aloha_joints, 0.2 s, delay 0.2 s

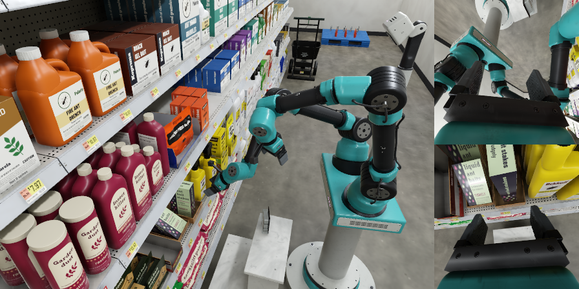R joints -24 68 97 -120 43 -42, 727 115 225, 72 -10 -69, -13 -99 0, 82. L joints -9 12 109 2 77 57, 438 247 544, -31 -32 -89, 72 -70 0, 85. Camera 492 1219 1212, 15 -83 -54, -99 -17 -1
[-0.155, 0.202, 1.911, 0.043, 1.341, 0.996, 0.90, -0.419, 1.188, 1.695, -2.098, 0.757, -0.735, 0.87]

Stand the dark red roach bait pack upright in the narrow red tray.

[-0.018, 0.315, 2.027, 0.229, 1.107, 0.977, 0.90, -0.419, 1.188, 1.695, -2.097, 0.757, -0.735, 0.87]
